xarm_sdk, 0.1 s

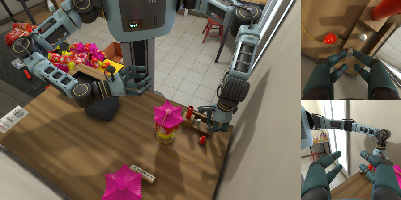R 402 -69 1031, -14 99 0, 99 14 0, 42, tips 19 -29 131, 19 29 131, -19 29 131, -19 -29 131. L 568 178 852, -1 0 -100, -97 24 1, 11, tips 19 12 132, 19 -16 131, -19 -15 131, -19 15 131. Base. Camera 849 -162 1465, -61 15 -78, 26 97 -1
right.set_servo_cartesian([401.9, -68.7, 1031.0, 158.7, -90.0, 119.4])
right.set_gripper_position(319)
right.move_thumb(18.7, -29.3, 131.2)
right.move_index(18.6, 28.9, 131.1)
right.move_middle(-18.6, 29.4, 131.1)
right.move_ring(-18.6, -29.5, 131.2)
left.set_servo_cartesian([568.4, 177.8, 852.3, 179.5, -0.2, -104.0])
left.set_gripper_position(86)
left.move_thumb(18.6, 11.5, 131.8)
left.move_index(18.6, -16.0, 131.5)
left.move_middle(-18.6, -14.8, 131.2)
left.move_ring(-18.6, 14.8, 131.2)
base.move(0.0, 0.0, 0.0)

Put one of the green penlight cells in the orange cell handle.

right.set_servo_cartesian([402.0, -68.6, 1031.0, 108.3, -89.9, 169.7])
right.set_gripper_position(321)
right.move_thumb(18.7, -29.0, 131.2)
right.move_index(18.6, 29.3, 131.1)
right.move_middle(-18.6, 29.9, 131.4)
right.move_ring(-18.6, -30.1, 131.5)
left.set_servo_cartesian([568.6, 177.4, 851.6, 179.6, -0.1, -104.0])
left.set_gripper_position(79)
left.move_thumb(18.6, 11.9, 130.6)
left.move_index(18.6, -15.5, 131.0)
left.move_middle(-18.6, -9.8, 131.2)
left.move_ring(-18.6, 9.8, 131.2)
base.move(0.0, 0.2, 0.0)
